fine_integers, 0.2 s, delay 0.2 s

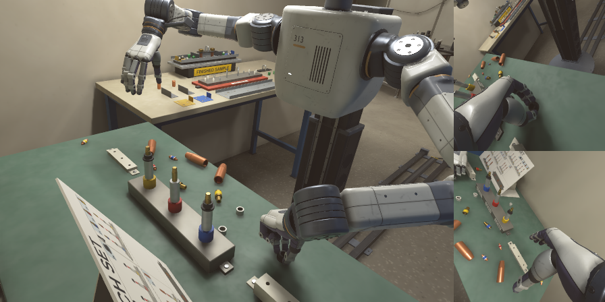R 465 -302 231, 0 0 -100, 86 50 0, 96, tips 15 -12 123, 21 106 124, 4 106 125, -13 107 122, -28 104 102. L 460 244 18, 0 0 -100, 50 87 0, 16, tips 15 -30 125, 24 -61 125, 6 -61 127, -10 -41 66, -21 -39 60. Base. Camera 879 488 502, -60 -64 -48, -75 66 7
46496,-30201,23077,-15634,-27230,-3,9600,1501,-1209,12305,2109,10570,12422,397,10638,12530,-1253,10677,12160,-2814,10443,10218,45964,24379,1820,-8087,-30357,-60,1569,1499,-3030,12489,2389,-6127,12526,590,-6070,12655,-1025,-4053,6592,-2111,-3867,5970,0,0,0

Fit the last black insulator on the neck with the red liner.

46483,-30184,23088,-15634,-27230,-1,9600,1492,-1200,12307,2112,10562,12425,393,10631,12533,-1256,10666,12164,-2815,10434,10224,45972,24398,1784,-8085,-30355,-65,0,1525,-3719,12331,2352,-5758,12545,587,-5690,12493,-1027,-4056,6502,-2089,-3917,5866,-8,-1,0
